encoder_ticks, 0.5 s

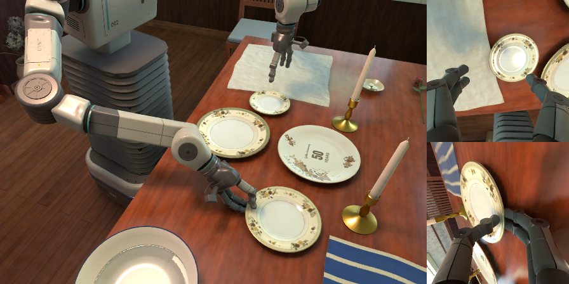R joints 69 48 -73 79 46 -35 -148, 827 -350 27, 71 15 -69, -67 -15 -73, 2, tips 0 -5 144, 12 15 146, -12 15 146. L joints 98 31 -86 68 -94 90 -53, 672 153 126, 0 0 -100, 0 -100 0, 100, tips 0 59 146, 12 -58 147, -12 -59 147. Torso joints 179. Camera 992 -799 714, -38 61 -70, 85 53 0
2833,2597,1214,2952,2573,1654,369,2,0,-5,144,12,15,146,-12,15,146,3166,2395,1064,2816,978,3070,1443,100,0,59,146,12,-58,147,-12,-59,147,179

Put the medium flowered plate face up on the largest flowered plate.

2675,2621,1359,2997,2258,1805,562,0,0,17,130,12,-4,138,-12,-5,137,3166,2396,1064,2817,978,3070,1444,100,0,59,146,12,-58,147,-12,-58,147,179
